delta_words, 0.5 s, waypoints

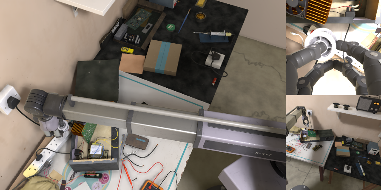R -365 1078 510, -1 100 7, 6 7 -100, 8, tips 18 -14 146, 18 10 146, -18 4 146, -18 -6 145. Camera 2032, -1 85 53, 100 2 0

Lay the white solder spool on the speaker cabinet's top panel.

R right 66 away 181 tipaway 0 close 8t500519491i500473485m500473482r500525485
